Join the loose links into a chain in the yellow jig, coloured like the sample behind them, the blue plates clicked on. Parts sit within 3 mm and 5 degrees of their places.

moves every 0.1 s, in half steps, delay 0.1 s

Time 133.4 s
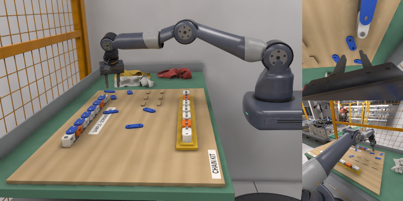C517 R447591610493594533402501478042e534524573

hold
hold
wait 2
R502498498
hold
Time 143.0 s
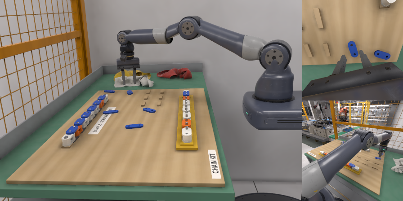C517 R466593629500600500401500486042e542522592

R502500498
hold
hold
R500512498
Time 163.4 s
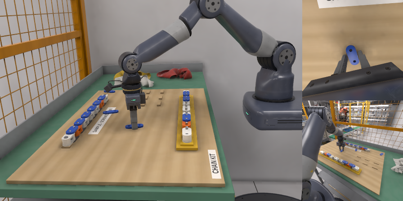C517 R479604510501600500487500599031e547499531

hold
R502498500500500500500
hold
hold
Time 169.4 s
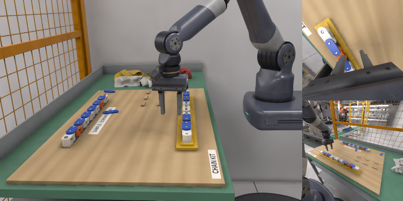C517 R510586493501600500406501533044e571478526

R424500582500538500500
R424498580500538502500
R426498582502538502500
R426498582502536502500
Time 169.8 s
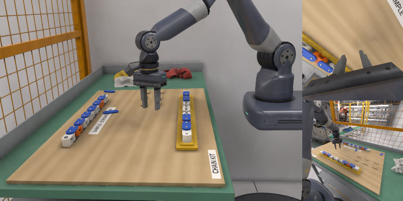C517 R491586512501600500421501561042e560483535

R426498580500538500500
R426498580500538500500
R426498582502538502500
R426498580502538502500
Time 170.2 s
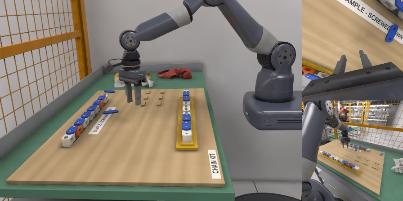C517 R477586527501600500439501579042e553489541

R427498578500538500500
R429500578500536500500
R431504575500534502500
R439510566500532502500
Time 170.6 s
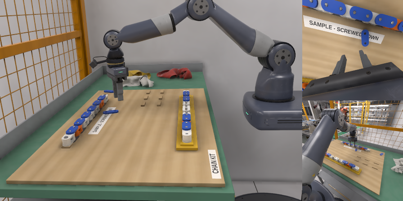C517 R460586544501600500463501593042e543501548

R456518549500522502500
R474522530502512500500
R492514513502506500500
hold
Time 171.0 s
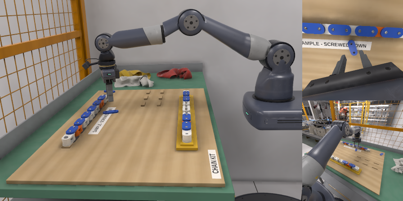C517 R452591553501600500477500597042e535514554

hold
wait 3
R502498500
R502498498
hold
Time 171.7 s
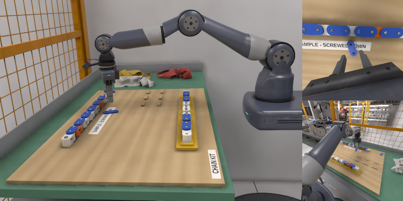C517 R452591553500600500477500597042e535515554

R502498500
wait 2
R502514500
R500530500
R500544500
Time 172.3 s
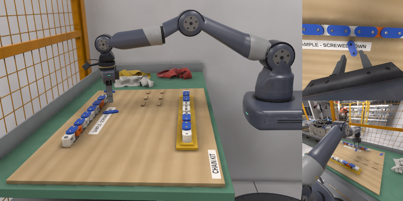C517 R452592553500600500477500597042e535515554

R500548502
R502542502
R500530502
R502516500
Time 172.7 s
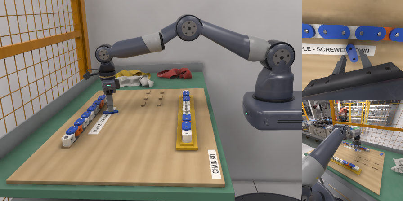C517 R452602553501600500477500597042e533520554

hold
hold
R502498500500500502460
R502498500500500500460
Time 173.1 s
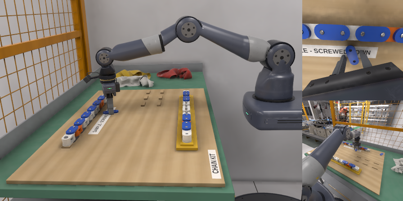C517 R452604553501600500477500597042e533521554

R502496500500500500461
hold
hold
hold
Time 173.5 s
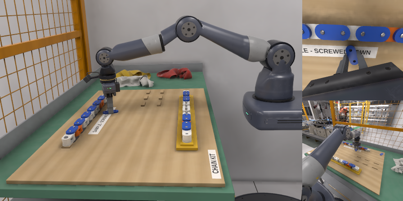C517 R452604553500600500477500597027e533520554

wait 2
R502482502
R502466502
R502452500
R504448499
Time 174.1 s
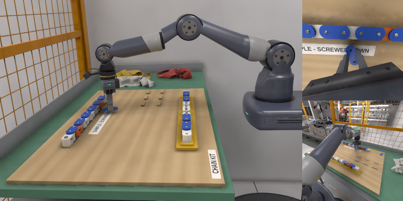C517 R451599553500600500477500597027e534519554

R513442496500494500500
R528442491500488500500
R551456479500478500500
R571476466500468498500
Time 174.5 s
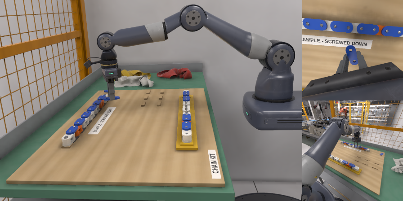C517 R455588552500600500471500596027e537510553

R582492462500462498500
R584498463500462500500
R585498461498462500500
R582498462500462498500
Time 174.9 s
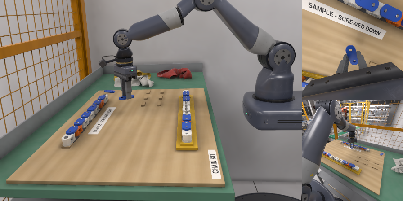C517 R473586543500600500446500584027e549493549

R582498462500462498500
R584498463500464500500
R586498463500462500500
R584498463500462498500
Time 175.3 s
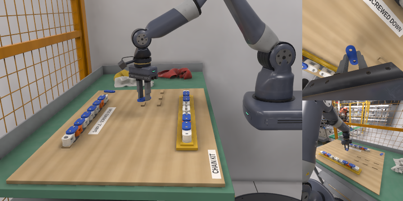C517 R491586535500600500424499565027e560482545

R582500462498462498500
R582500462498462500500
R584498463500464500500
R584498463500464500500
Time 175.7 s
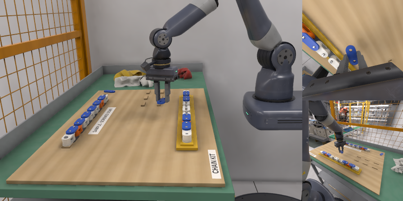C517 R510586525500600500407500538027e574472542

R580500464500464498500
R571504468500466498500
R553510475500474500500
R537512485498484500500
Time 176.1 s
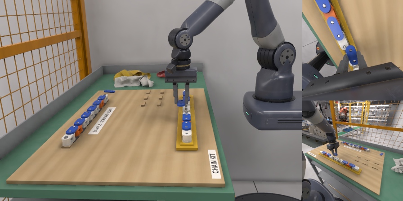C517 R524587518500600501401500516027e581469540

R520508493498492500500
hold
hold
hold
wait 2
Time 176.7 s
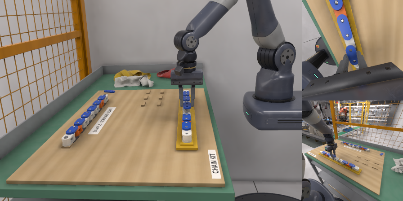C517 R528588517500600500401500511027e583468539

R500500502
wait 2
R500498500
hold
R500504502
R500512502
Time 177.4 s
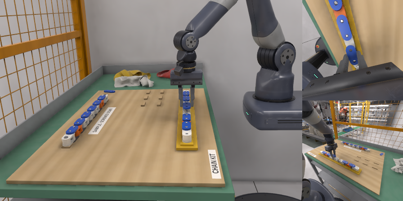C517 R527588517500600500401500511027e582468539

R498518502
R500518500
R502514500
R502514502
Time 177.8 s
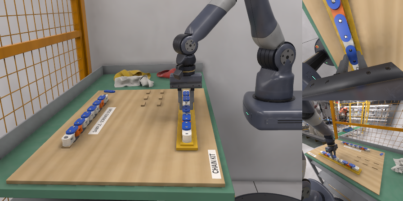C517 R527592517500600500401500511027e580469538

R500510502
R502508502
hold
hold
R502504502500500498515
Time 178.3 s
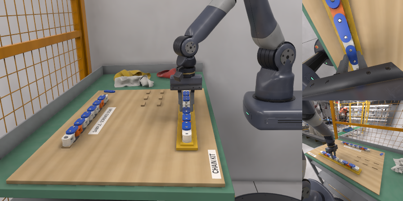C517 R527593517500600500401500511027e579470538

R502502502500500498513
R500498502
hold
hold
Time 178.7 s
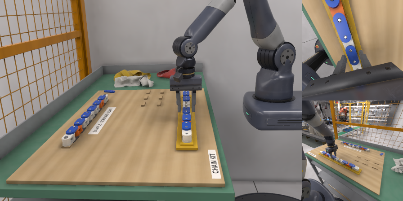C517 R527593517501600500401501511040e579470538

hold
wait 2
R502480500
R499462504500502502500
R486464522498510502500
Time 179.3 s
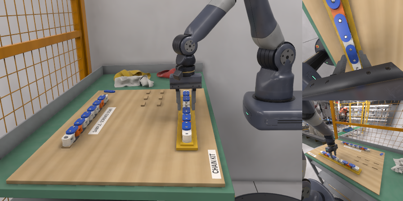C517 R527589517500600500401500512040e582469539

R472478544494520501505
R456488563492528501500
R446494573491534502500
R440498581491536504497
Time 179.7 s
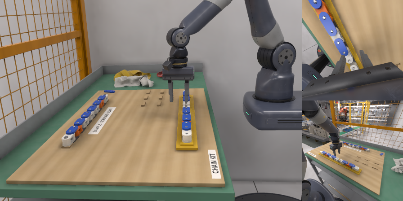C517 R519586527499600496404501528045e581468543

R440498581491536504500
R442500581491538504500
R442500581491538506500
R440498582493538507500
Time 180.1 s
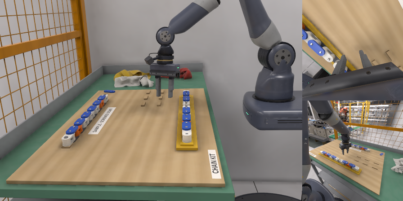C517 R506586544494599489415501553042e575471551

R438498582493538507500
R438498580493538507500
R440498581494536509500
R440498582494536509500
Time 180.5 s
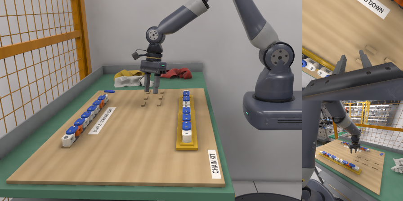C517 R493586562486598486434501575042e568475560

R440498582494538509500
R440498582496538509500
R440496582498536510500
R440496582498536512500
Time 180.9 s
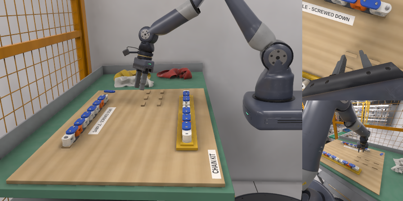C517 R479586580476596488457501590042e562480568

R440498582496538511500
R440498584498538512500
R442496585500538510500
R442496585500538510500
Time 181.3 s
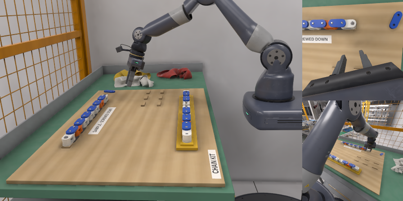C517 R466586598466594494484500599042e557488576

R442496585500538512500
R440498584500538512500
R442496585502538513500
R442496585504536511500
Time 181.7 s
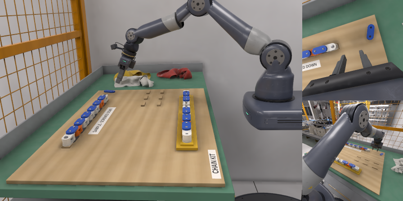C517 R453585617459591505513501599042e550498583

R442498583504536511500
R444506581504536511500
R452516571504532509500
R469528545503520507500
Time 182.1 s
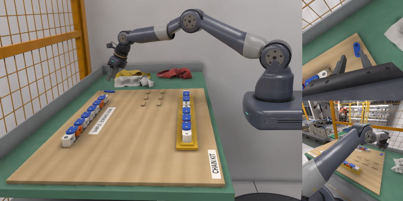C517 R440586635456588518539500592042e543515589

R488534520501508504500
R497520506
R500506500
R500498498502500500500
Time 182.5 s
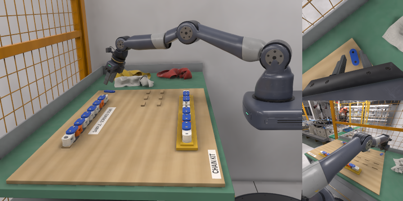C517 R437592639455587522544501590042e540527591

hold
hold
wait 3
R504496499
hold
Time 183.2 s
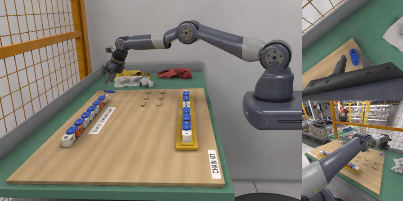C517 R437592639455587522544500590042e540527591

R502498498
hold
hold
R502510500
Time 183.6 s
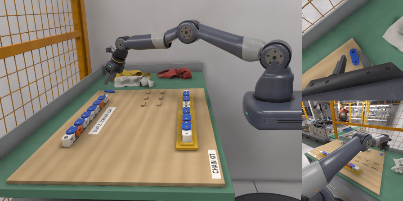C517 R437592639455587522544500590042e540526591

R500524500
R500538500
R500542500
R500534500
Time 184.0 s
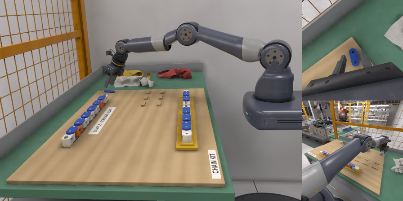C517 R437597639455587522544500590042e539529591

R500524498
R502512498
R502502500
hold
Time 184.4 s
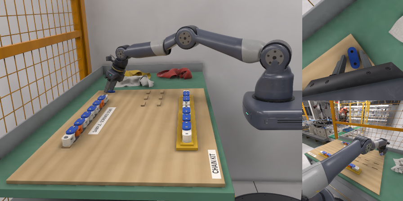C517 R437603639455587522544500590042e538532591

R502498500500500500460
R502498500500500500460
R502498500500500500464
hold
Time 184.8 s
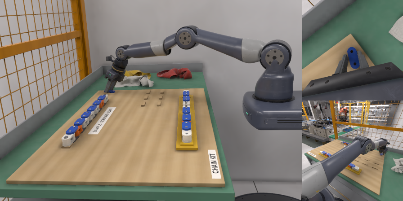C517 R437603639455587522544500590028e538532591

hold
hold
R502478498
R502454498
R503428496
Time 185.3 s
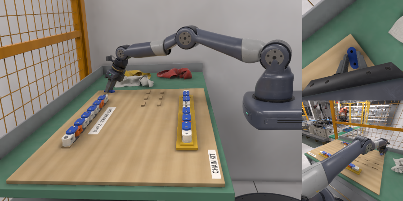C517 R437602639455587522544500590027e539531591

R510420492500502500500
R525438474500510500500
R543462455500516500500
R556478439500520500500
